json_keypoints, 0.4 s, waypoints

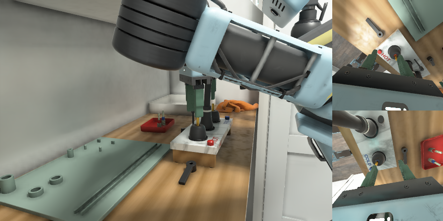R 436 -104 155, -1 3 -100, 100 6 0, 59. L 383 143 157, -1 -4 -100, 62 -78 3, 57. Base. Camera 179 714 287, 44 -87 -21, -89 -44 -3
{"right": {"points": [436.3, -108.1, 275.2, 396.2, -106.8, 155.4, 475.2, -102.1, 155.1]}, "left": {"points": [383.9, 148.0, 277.3, 407.0, 112.8, 158.5, 359.2, 172.9, 156.3]}, "base": [0.0, 0.0, 0.000]}

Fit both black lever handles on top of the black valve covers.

{"right": {"points": [501.4, -122.7, 213.8, 468.3, -108.6, 95.0, 531.5, -104.8, 94.7]}, "left": {"points": [377.9, 221.7, 215.5, 404.6, 201.0, 97.2, 351.0, 210.5, 95.9]}, "base": [0.1, -0.1, 0.001]}
